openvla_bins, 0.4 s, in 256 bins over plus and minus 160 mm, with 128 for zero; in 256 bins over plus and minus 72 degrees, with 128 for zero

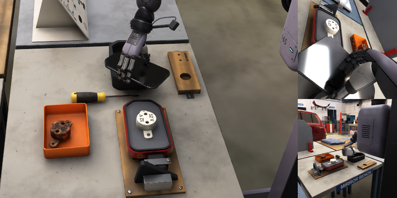R -34 -83 1390, 5 76 65, -54 57 -62, 81, tips 12 -18 100, 18 92 102, 3 88 105, -10 92 101. Base. Camera 969, 6 -74 -67

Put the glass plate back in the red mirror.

136 168 85 126 155 151 253 129 128 128 128 128 128 128 128 128 128 128 128 128 128 128
